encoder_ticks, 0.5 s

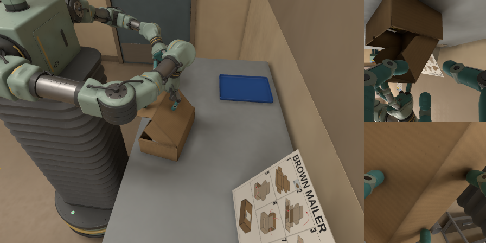R joints 82 9 -83 79 -119 124 36, 443 15 203, -40 5 -92, -91 13 40, 120, tips 0 -68 146, 59 34 146, -59 34 146. L joints 6 66 -18 120 -93 43 69, 445 237 187, 48 -75 -46, 61 66 -43, 54, tips 0 35 147, 30 -17 147, -30 -17 147. Torso joints 429. Base. Camera 632 -672 802, -9 69 -72, 99 14 0
2979,2155,1109,2942,692,3453,2462,120,0,-68,146,59,34,146,-59,34,146,2113,2798,1843,3416,987,2537,2828,54,0,35,147,30,-17,147,-30,-17,147,429,0,0,2048

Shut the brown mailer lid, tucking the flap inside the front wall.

2978,2156,1110,2943,693,3454,2462,119,0,-67,147,58,34,146,-59,34,146,2585,2569,1614,3202,794,3013,2606,54,0,35,147,30,-17,147,-30,-18,147,429,0,0,2048
